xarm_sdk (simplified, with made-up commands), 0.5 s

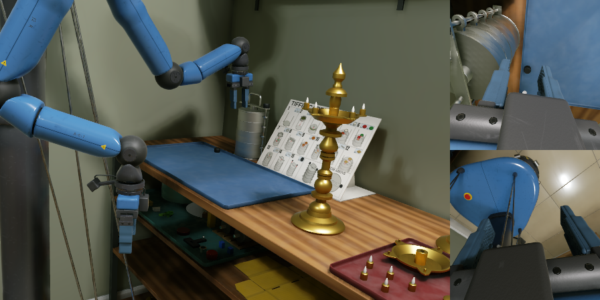R 190 -216 815, 0 0 -100, 0 -100 0, 94. L 541 479 1068, 9 4 -100, -91 -41 -10, 41. Base. Camera 281 -1242 1308, 12 96 -24, 99 -11 8
right.set_servo_cartesian([189.6, -216.4, 815.0, 179.8, 0.1, 0.0])
right.set_gripper_position(850)
left.set_servo_cartesian([540.8, 478.5, 1068.4, -174.5, 0.3, -65.7])
left.set_gripper_position(372)
base.move(0.0, 0.0, 0.0)

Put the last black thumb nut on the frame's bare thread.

right.set_servo_cartesian([189.7, -216.5, 815.0, 179.8, 0.1, 0.0])
left.set_servo_cartesian([516.3, 495.0, 1044.2, -176.0, -0.9, -44.6])
base.move(0.1, -0.1, 0.0)
